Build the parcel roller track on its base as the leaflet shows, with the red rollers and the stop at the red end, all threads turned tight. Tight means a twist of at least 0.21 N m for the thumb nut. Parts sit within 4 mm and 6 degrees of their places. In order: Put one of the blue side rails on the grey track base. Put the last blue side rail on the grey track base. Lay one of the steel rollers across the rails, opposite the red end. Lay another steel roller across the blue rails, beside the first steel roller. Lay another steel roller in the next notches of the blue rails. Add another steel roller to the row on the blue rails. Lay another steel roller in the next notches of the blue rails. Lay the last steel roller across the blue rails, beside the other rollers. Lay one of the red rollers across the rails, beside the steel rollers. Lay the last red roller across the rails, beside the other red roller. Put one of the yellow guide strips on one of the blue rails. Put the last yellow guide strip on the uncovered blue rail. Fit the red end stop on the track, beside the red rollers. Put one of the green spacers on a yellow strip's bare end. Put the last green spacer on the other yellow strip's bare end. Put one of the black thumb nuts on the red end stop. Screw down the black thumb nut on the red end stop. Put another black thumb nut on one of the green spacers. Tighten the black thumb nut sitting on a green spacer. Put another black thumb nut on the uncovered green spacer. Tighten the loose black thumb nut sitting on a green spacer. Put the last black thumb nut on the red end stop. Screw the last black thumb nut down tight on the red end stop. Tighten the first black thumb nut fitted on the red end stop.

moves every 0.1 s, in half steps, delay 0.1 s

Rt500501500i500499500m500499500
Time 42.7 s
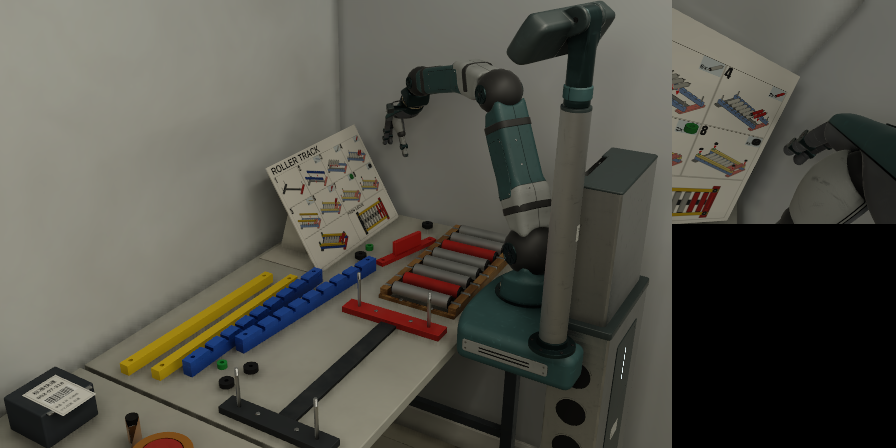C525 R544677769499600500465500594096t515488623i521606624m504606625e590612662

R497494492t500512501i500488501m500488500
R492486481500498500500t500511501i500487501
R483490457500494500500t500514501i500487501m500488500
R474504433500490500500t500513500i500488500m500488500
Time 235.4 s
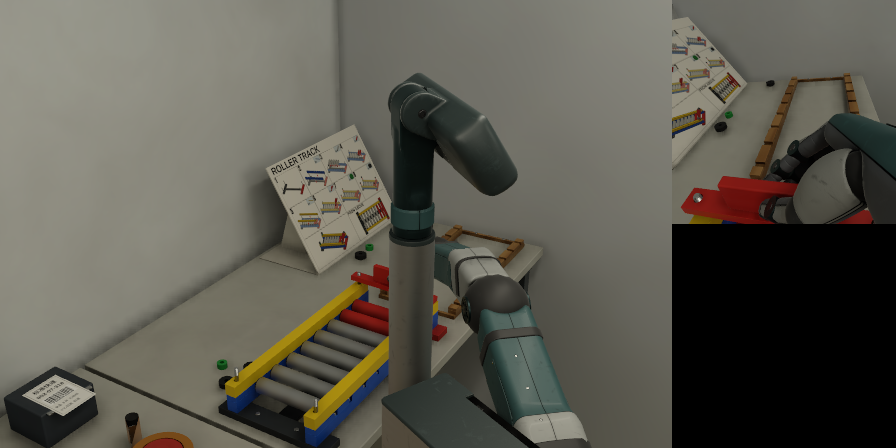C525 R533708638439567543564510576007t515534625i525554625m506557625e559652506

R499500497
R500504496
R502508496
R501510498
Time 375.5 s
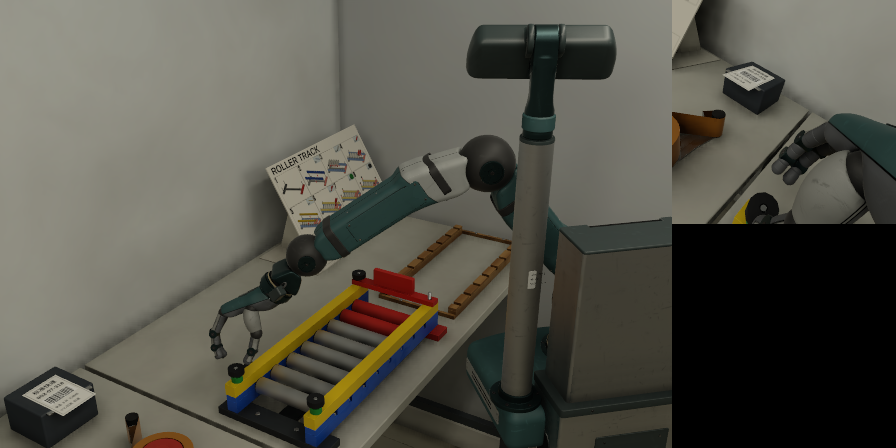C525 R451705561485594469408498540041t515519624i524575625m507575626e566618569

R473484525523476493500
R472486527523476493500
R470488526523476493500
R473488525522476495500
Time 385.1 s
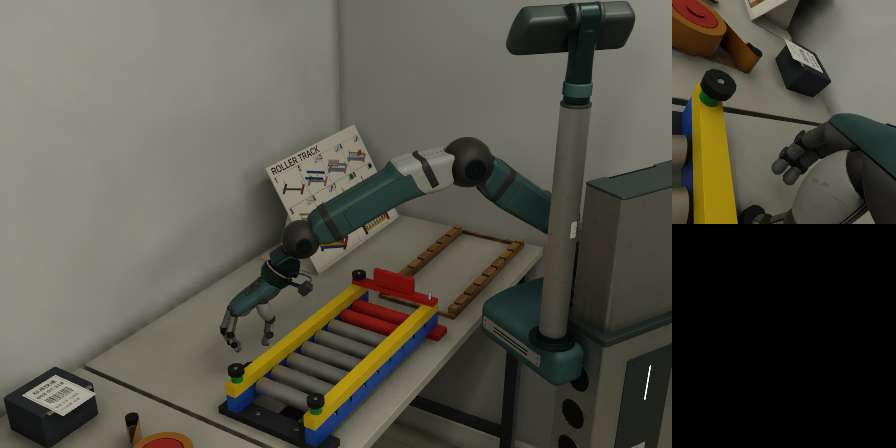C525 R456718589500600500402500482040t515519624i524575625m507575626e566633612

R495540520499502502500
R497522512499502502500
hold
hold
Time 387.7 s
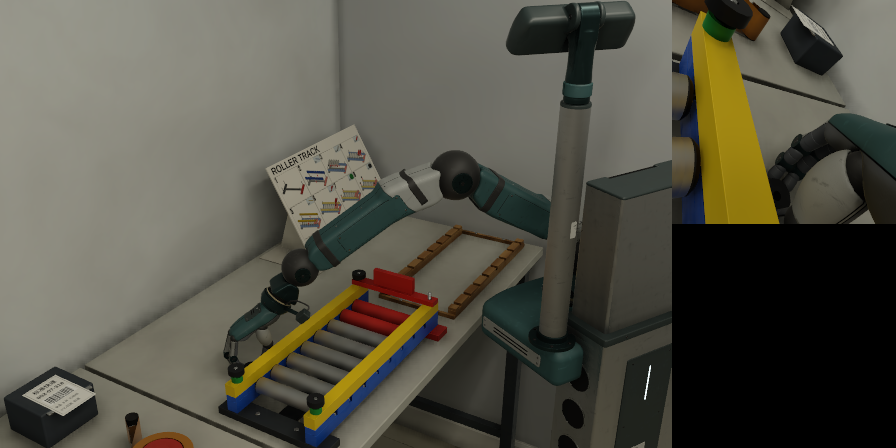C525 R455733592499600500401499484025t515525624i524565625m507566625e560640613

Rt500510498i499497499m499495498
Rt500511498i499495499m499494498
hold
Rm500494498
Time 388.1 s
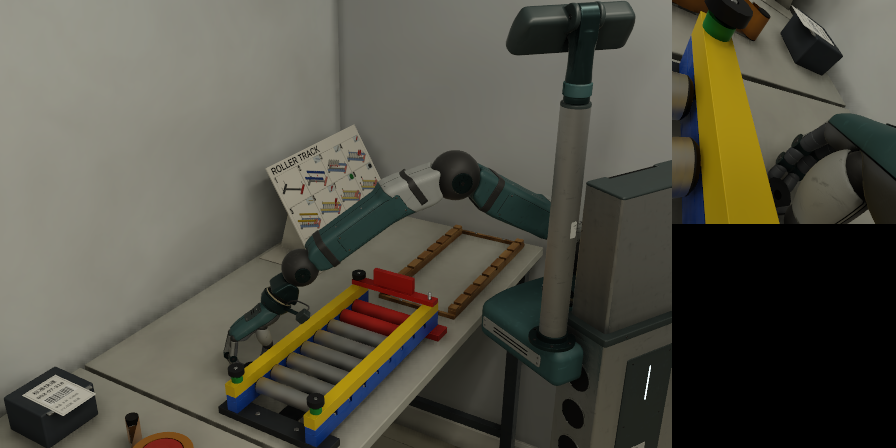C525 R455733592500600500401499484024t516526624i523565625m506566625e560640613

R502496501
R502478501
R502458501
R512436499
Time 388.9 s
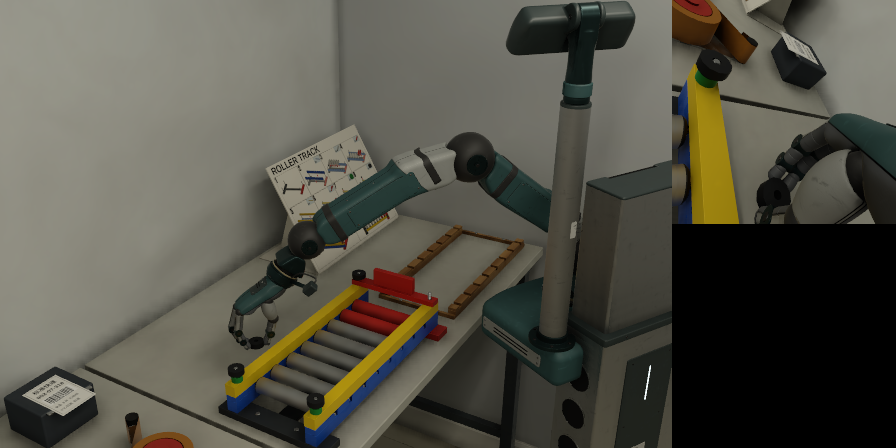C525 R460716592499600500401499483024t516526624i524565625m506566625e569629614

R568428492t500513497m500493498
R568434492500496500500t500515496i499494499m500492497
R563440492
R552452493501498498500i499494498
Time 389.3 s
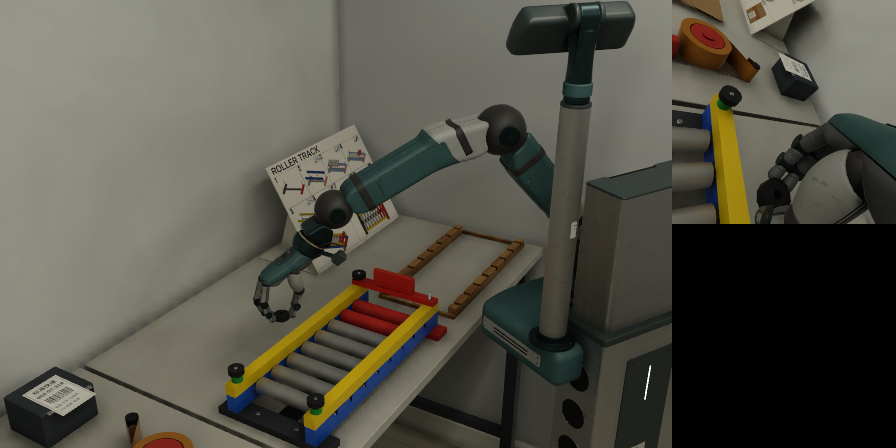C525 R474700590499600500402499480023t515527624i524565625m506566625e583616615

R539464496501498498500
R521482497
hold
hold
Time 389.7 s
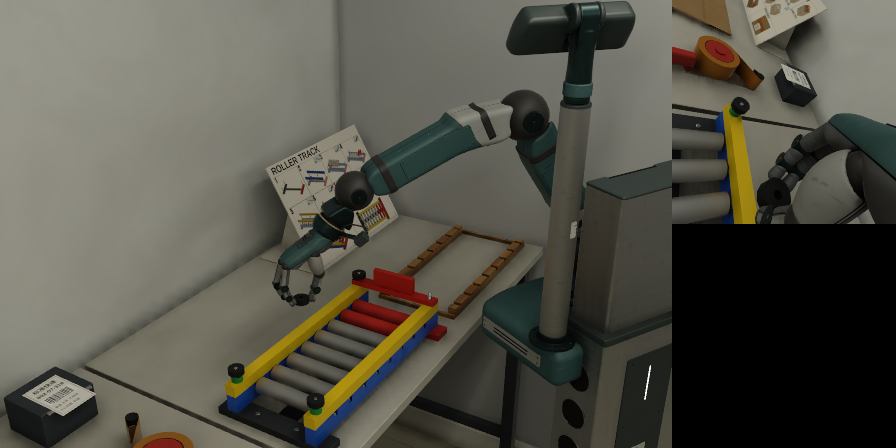C525 R483692589499600500402499479023t515527624i523565625m506566625e593611617

hold
R500498500 B500500499
B497500493
B491500483
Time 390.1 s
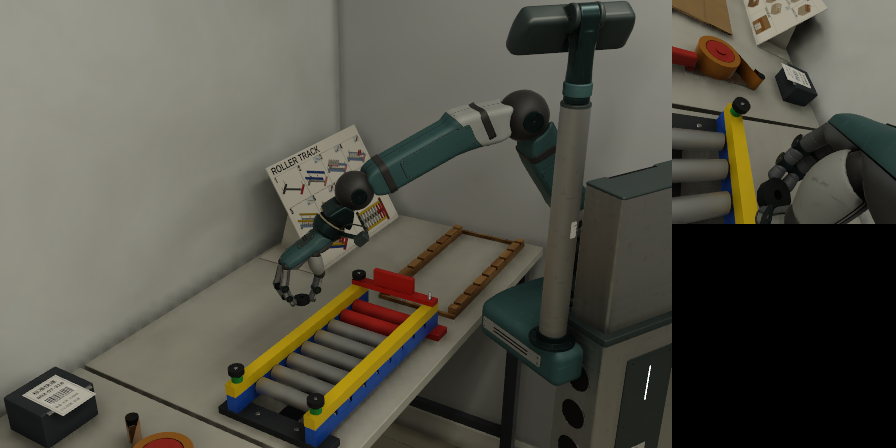C525 R483692589500600500402500479023t515527624i523565625m506566625e592611617

R501500498500500500500 B485500471
R502500501 B479501461
B474501451
B469501444
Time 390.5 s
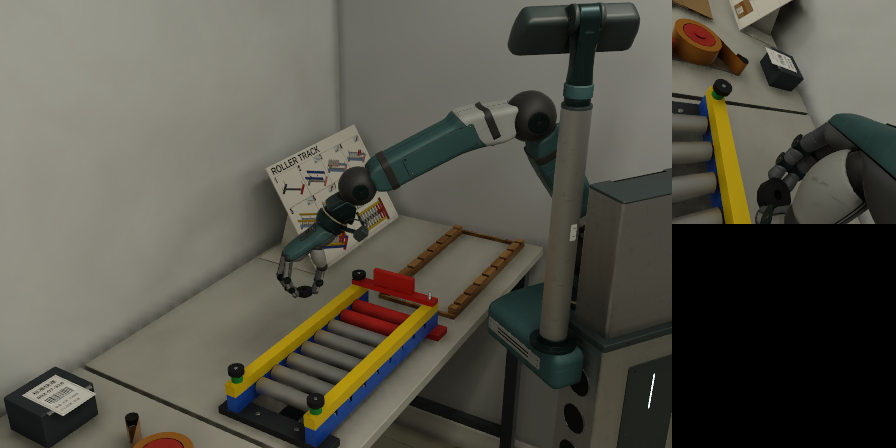C525 R484692600500600500401500490023t515527624i523565625m506566625e596611615

R500498500 B466502437
B463502429
B461502427
B460503425
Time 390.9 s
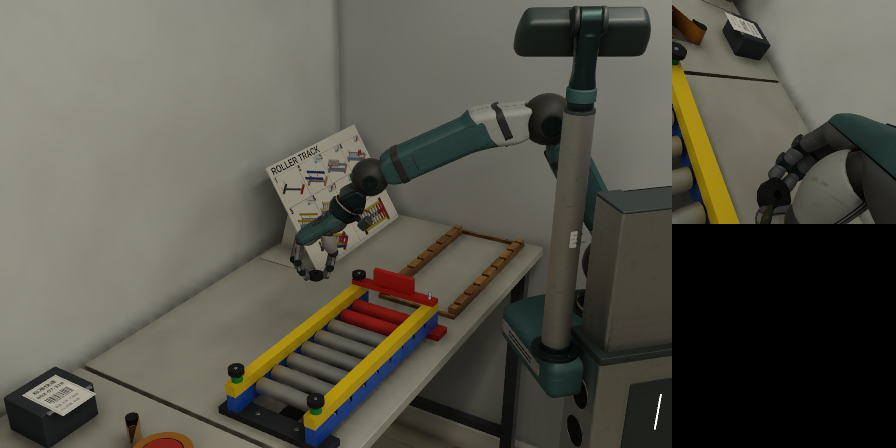C525 R491692616500600500400500510023t515527624i523565625m506566625e602611609

B461503424
Rm499491496 B463503428
B465502433
B468502440
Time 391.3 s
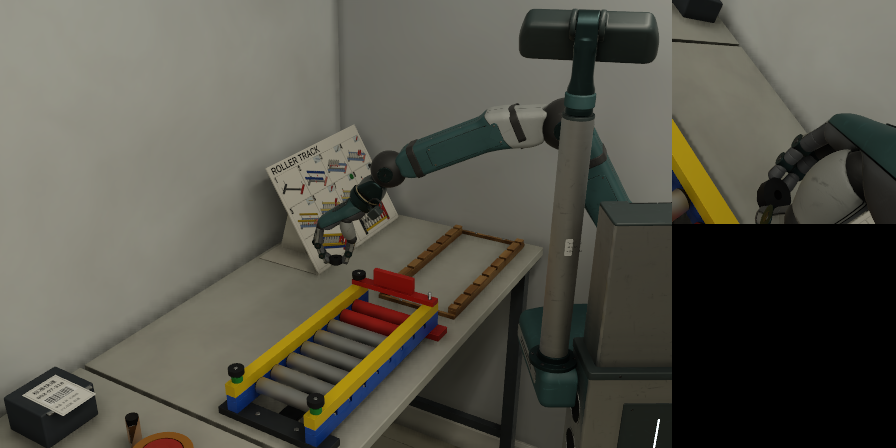C525 R502692633500600500405500532023t515527624i523565625m506565625e609611601

B472502447
B478501456
R500500500 B483501468
B489501478
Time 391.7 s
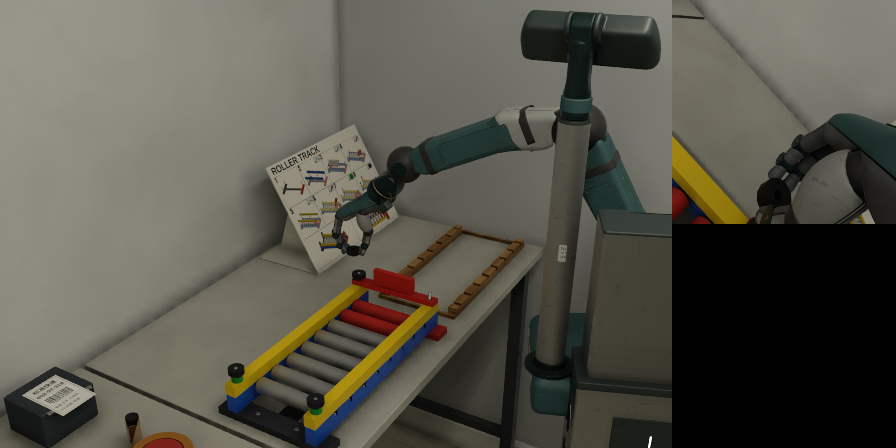C525 R511692642500600500411500546023t515527624i523565625m506565625e612611594

R500500500 B495501488
R500500500 B496501493
B490501488
B481501479
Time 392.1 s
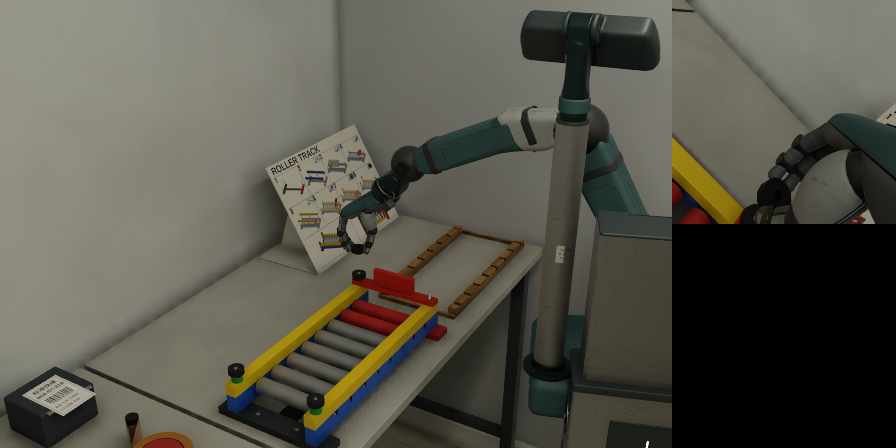C525 R513692644500600500413500549023t515527624i523565625m506565625e613611592

B472501472
B464502466
B456502459
R502498501 B450502453
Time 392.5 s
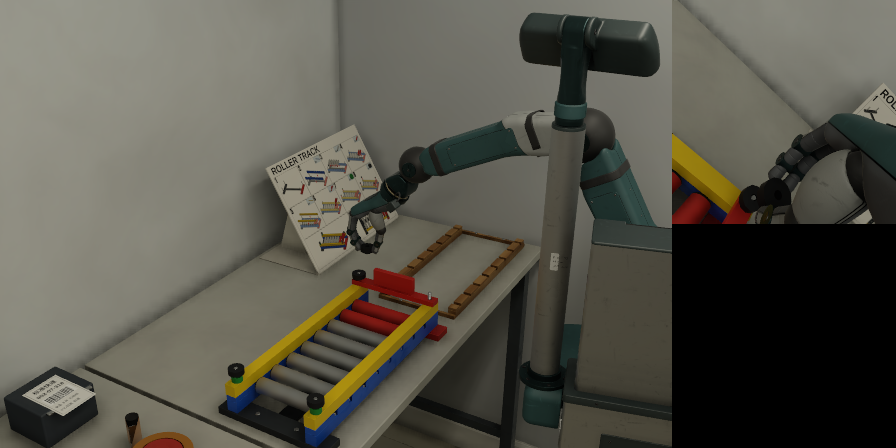C525 R519692644500600500419500558023t515527624i523565625m506565625e613611583

Rt499515496 B444503446
B439503439
B436504436
R500500500t499513497i500496499 B434504433
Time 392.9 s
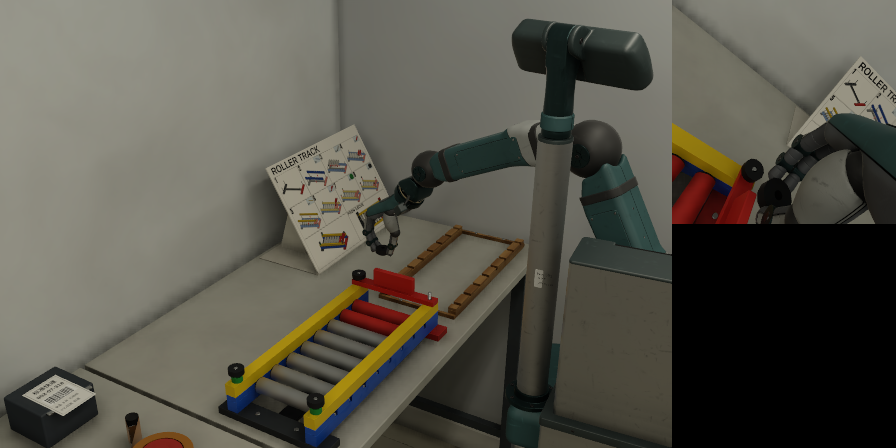C525 R527692641500600500430500572023t515527624i523565625m506565625e609611565

Rt499510498i500497500m501493498 B432504431
B431505430
B432505430
Rt500510497 B434504435
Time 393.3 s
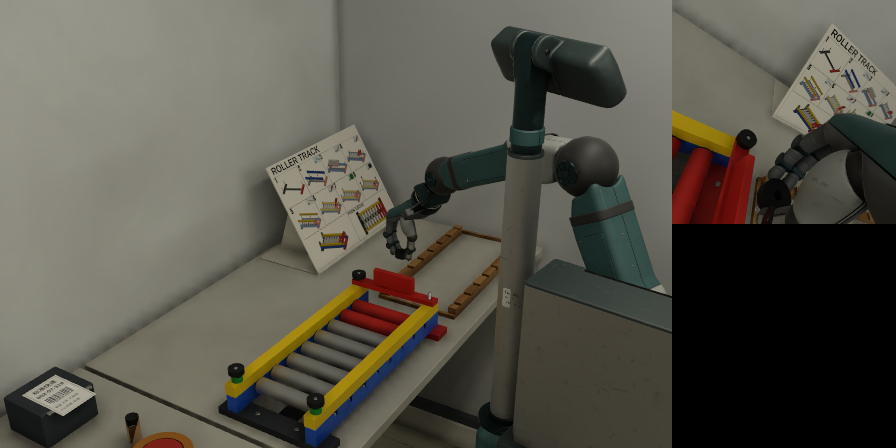C525 R538692636500600501448500585024t514526624i524565625m507566625e601611544

B438504439
B442504441
B446503446
R500500500 B452502454
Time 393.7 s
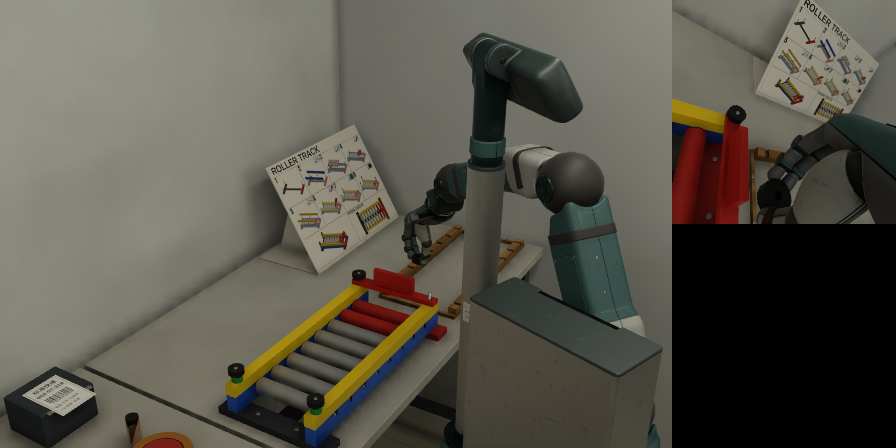C525 R545692629500600500465500594024t514526624i524564625m507566625e589611526

Rt501510498m499493497 B460502461
R502500501 B468502468
B475501477
R498500499 B483501488
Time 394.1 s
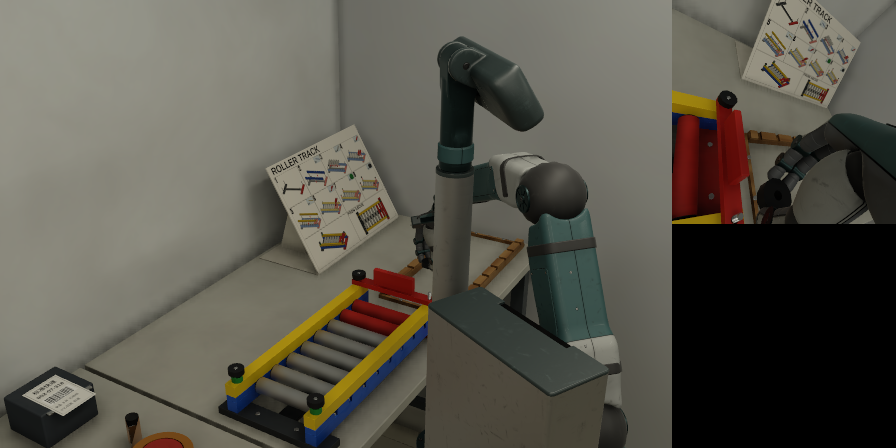C525 R550692624500600500477500597024t514526624i524564625m506565625e580611516

R497500501 B492501495
hold
hold
hold
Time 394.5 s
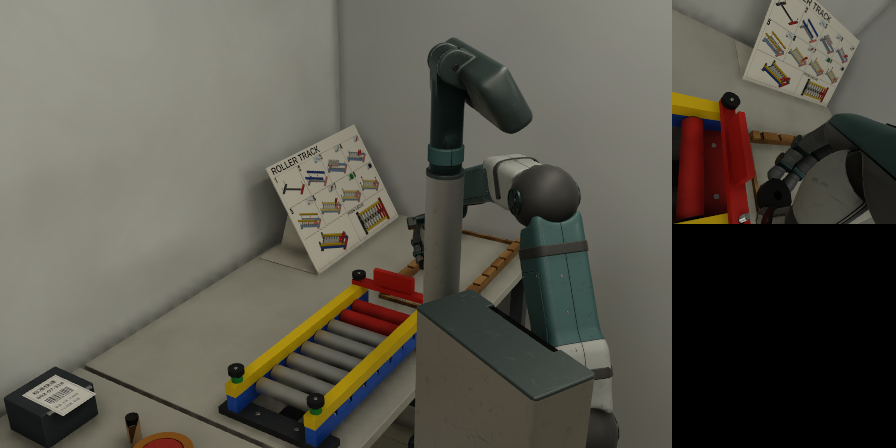C525 R548692623500600500478500598024t514526624i524564625m506565625e576611514

hold
Rt502511498
hold
hold
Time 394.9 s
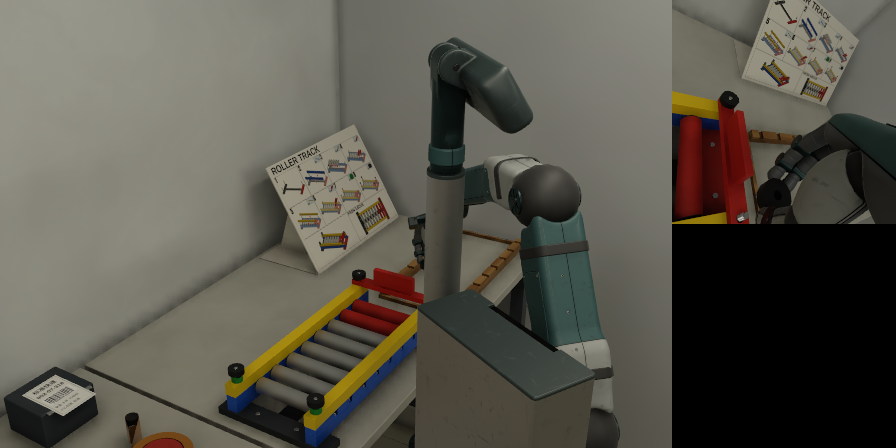C525 R548692623500600500478500598024t515526624i524564625m506565625e576611514

hold
R502498501 B500500500
R505504504499502502500
R507532508499506502500
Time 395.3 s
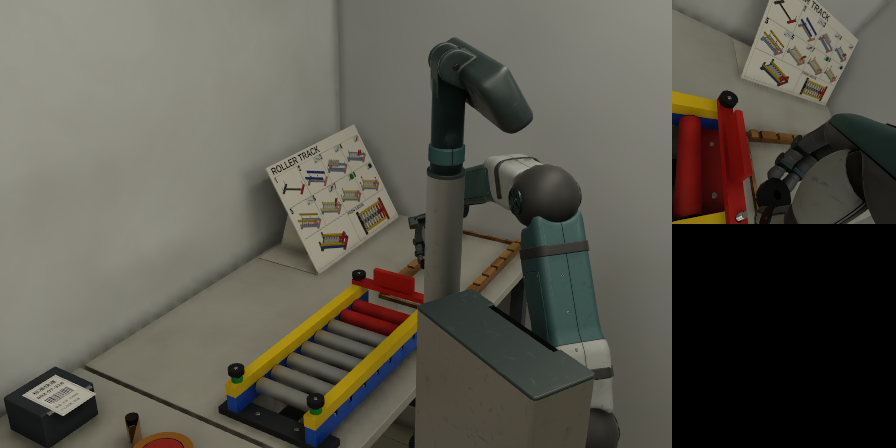C525 R549692623500600500479500598024t516526624i524565625m506565625e576611514

R509560509501506503500
R508562506501504503500
R505548503
R502526501t499510498
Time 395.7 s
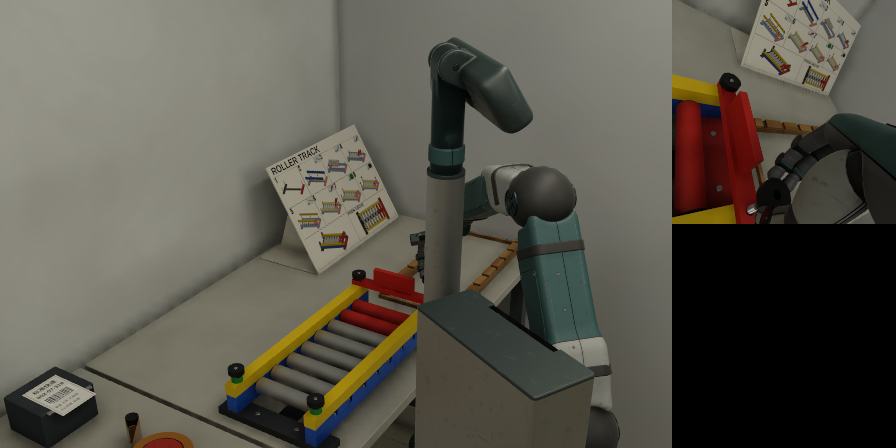C525 R550703625498600500482499598024t516526624i524565625m506565625e576614518

hold
R500500500500500500500
hold
hold
R501502498501502503500
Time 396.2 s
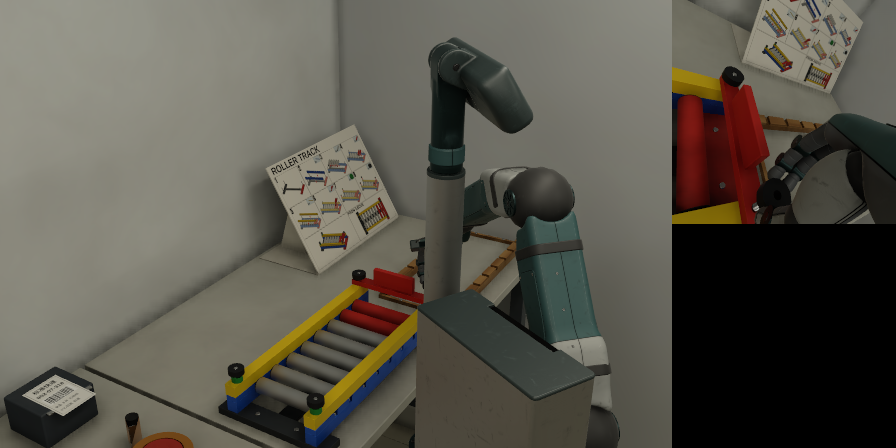C525 R550705625498600500482499598024t515526625i524565625m506565625e576614519

R503506499501504503500
R502508501
R500510500
R500510500
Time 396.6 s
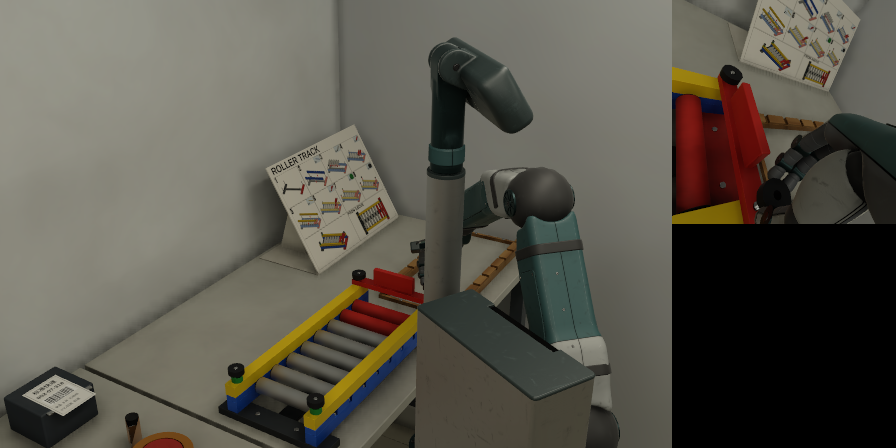C525 R551707625497600501484499599024t515526625i524565625m506565625e576615520

R500510500
hold
hold
hold
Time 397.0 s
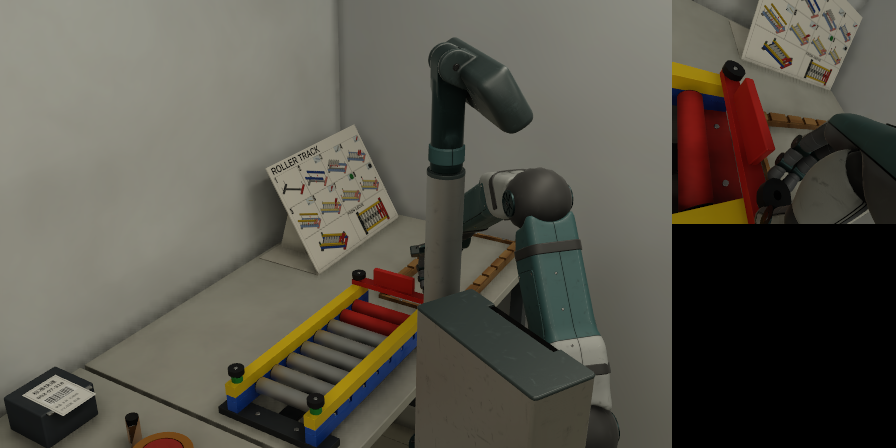C525 R550709625497600501484499599024t515526625i524565625m506565625e576615521

hold
R500504500
R499508497498500499500
R499508497
R500506500
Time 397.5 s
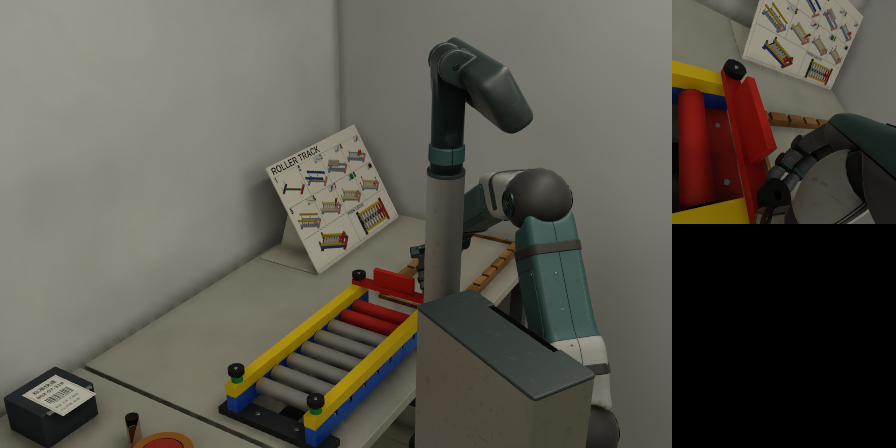C525 R550709625497600500484499599024t515526625i524565625m506565625e576615521

hold
Rt500512497i499495498m500492497
Rt500510498i499496499m500493498
hold
Rt500507498i499497499m500495498
Rt500503499i500499499m500498499
Rt500499500i500501500m500501500
Rt500497500i500503500m500503500
Rt500495500i500505500m500505500
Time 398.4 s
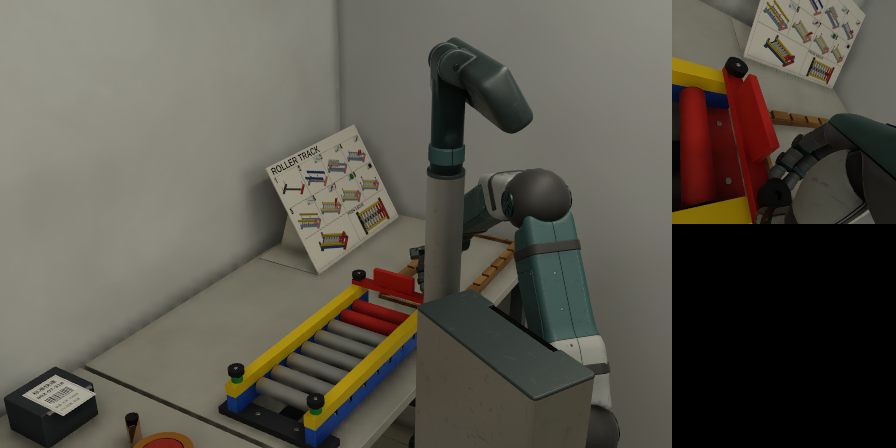C525 R550710625497600500484500599026t515525624i524566625m506567625e576616521

Rt500492500i500509500m500508500
Rt500495500i500507500m500506500
hold
R500496500i500501500
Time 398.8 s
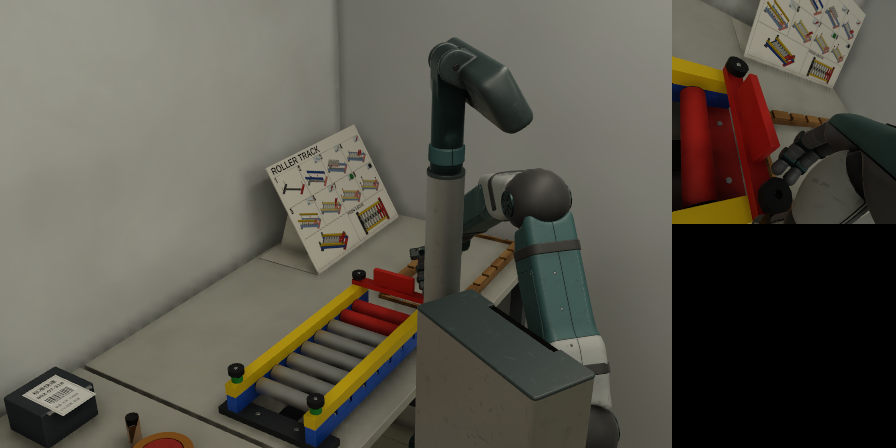C525 R550710625497600500484500599040t515519624i524574625m506574625e576616521

R500476500499502502500
R500458500496504503500
R502466501490512506500t500501500
R503482504482520509500
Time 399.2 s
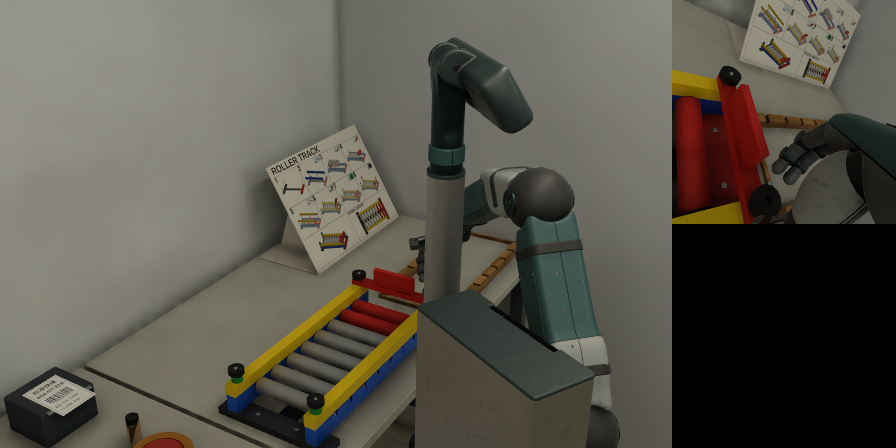C525 R550705625496600498487501599041t515519624i524574625m506575625e576615520

R505494504477524511500
R503496504477528511500
R504498502478528509500
R505498503478528509500
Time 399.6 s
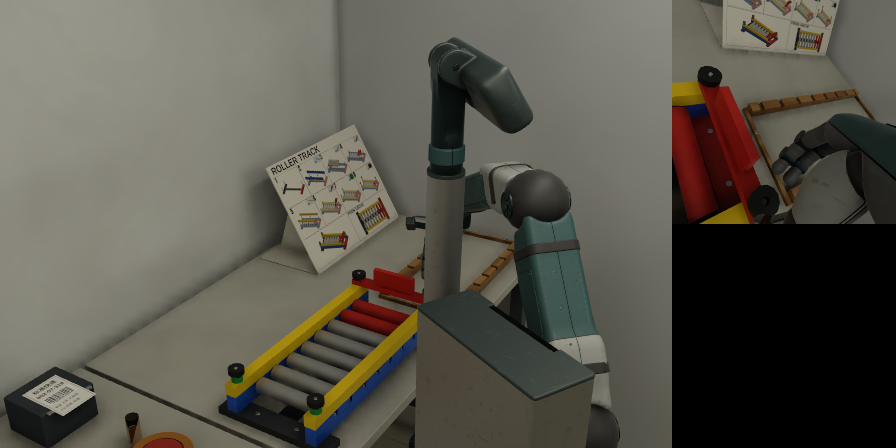C525 R551703625485598483505517598040t515519624i524574625m506575625e576617523

R505498504479528508500
R503498504479528508500
R504498502480530506500
R504498502478530505500
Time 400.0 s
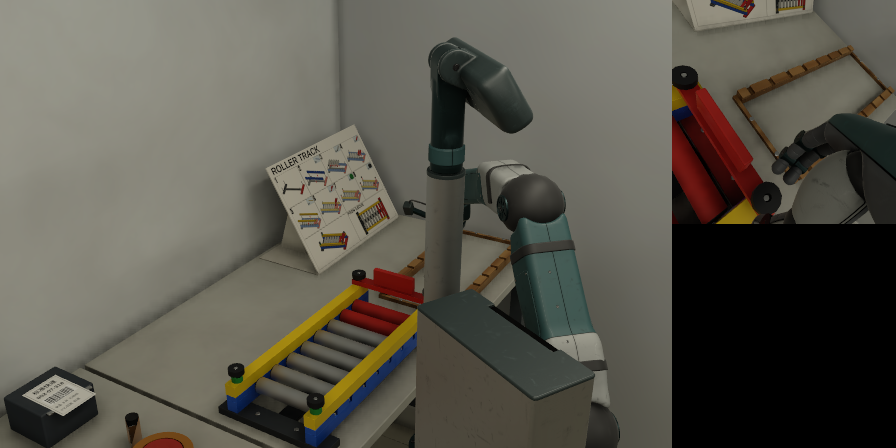C525 R551703625474593472525534591040t515519624i524574625m506575625e576620528

R504496502479530503500
R504498502479530503500
R504498502479530501500
R504498502479530501500
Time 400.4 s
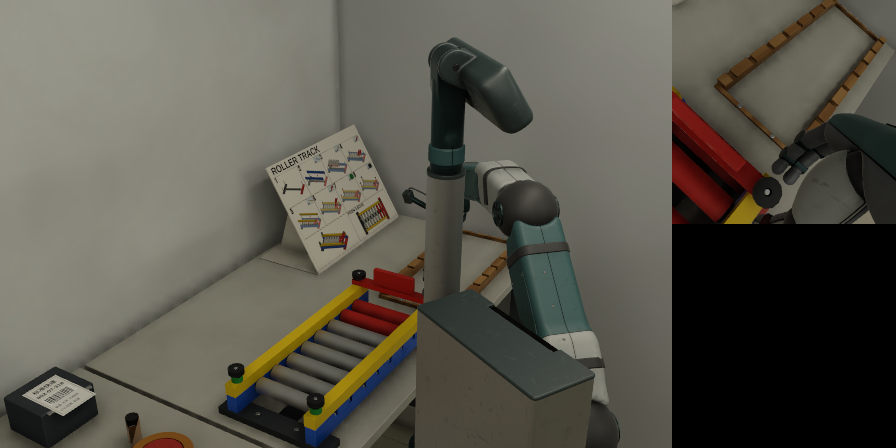C525 R551702626464586465543549576040t515519624i524574625m506575625e575625533

R504498502480528500500
R502500501483526499500
R502510501486522498500
R500518500489516499500
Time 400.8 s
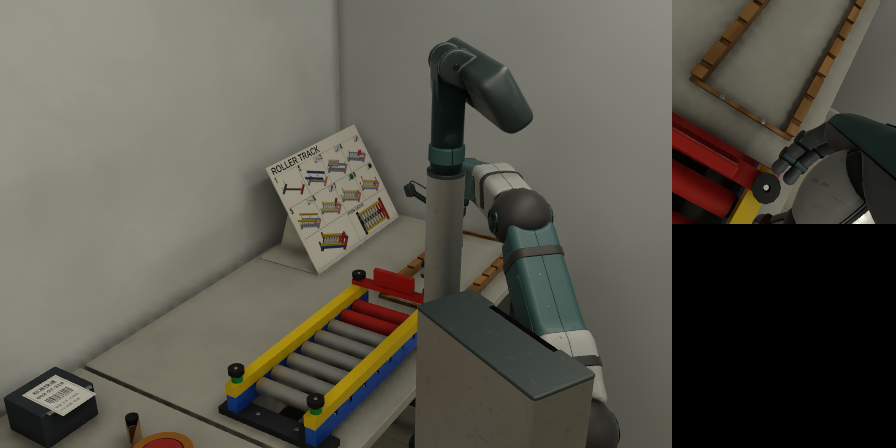C525 R551702626456581461557558558040t515519624i524574625m506575625e575630539

R500516500
hold
R501500498
R501500498500500500500
R496500500t500494500i500506500m500506500
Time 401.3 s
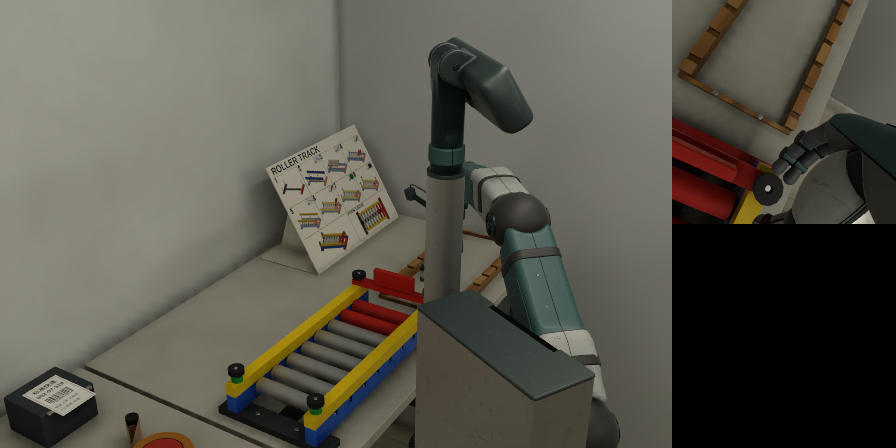C525 R552704626455580461560560553040t515519624i524574625m506575625e574633541

R463498507t500482500i500517500m500517500
R439498507
R473500487i500511500m500511500
R522500464m500503500
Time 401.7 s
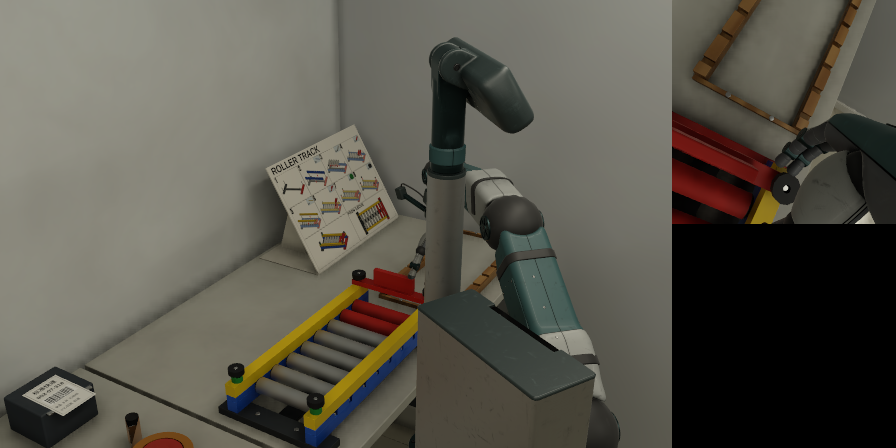C525 R545704627454580461560560553068t515506625i524588625m506591625e571635542

R545498446
R540502448
R525502503m499498501
R508500559i499495501m500498500
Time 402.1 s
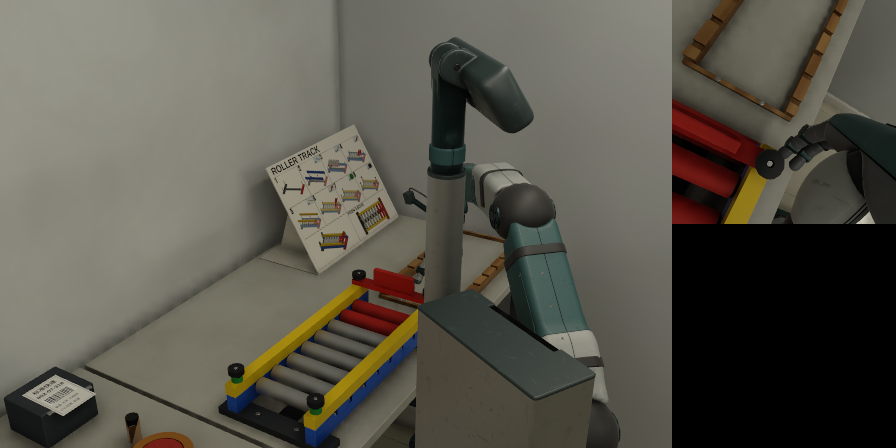C525 R551704618454580461560560553078t515501624i525596625m507594625e575626535

R465504556i500498500m500498500
R432502519i500499500
R466496482i500501500
R524500463i500501500
